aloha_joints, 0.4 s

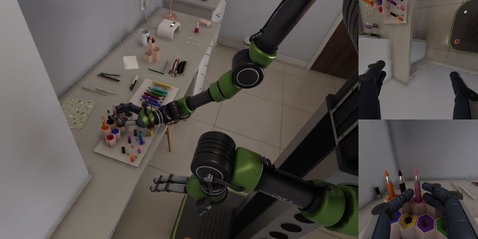R joints -9 7 39 129 -57 -56, 592 -70 100, 99 16 0, 16 -99 0, 16, tips 0 -17 146, 12 16 147, -12 16 146. L joints 1 -42 140 0 -110 0, 246 222 206, 47 0 -88, -88 0 -47, 126, tips 0 75 145, 12 -74 147, -12 -74 147. Torso joints 740. Base. Camera 231 463 785, 13 -65 -75, -95 -31 11
[0.010, -0.729, 2.438, 0.000, -1.917, -0.009, 1.00, 0.000, 0.075, 0.145, 0.012, -0.074, 0.147, -0.012, -0.074, 0.147, -0.150, 0.127, 0.679, 2.250, -0.989, -0.972, 0.13, 0.000, -0.017, 0.146, 0.012, 0.016, 0.147, -0.012, 0.016, 0.146, 0.740, 0.000, 0.000, 0.000]

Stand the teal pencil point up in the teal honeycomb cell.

[0.009, -0.731, 2.438, 0.000, -1.916, -0.008, 1.00, 0.000, 0.075, 0.145, 0.012, -0.074, 0.147, -0.012, -0.074, 0.147, -0.128, 0.026, 0.866, 2.171, -0.941, -0.854, 0.11, 0.000, -0.015, 0.146, 0.012, 0.014, 0.147, -0.012, 0.014, 0.146, 0.740, 0.000, 0.000, 0.000]
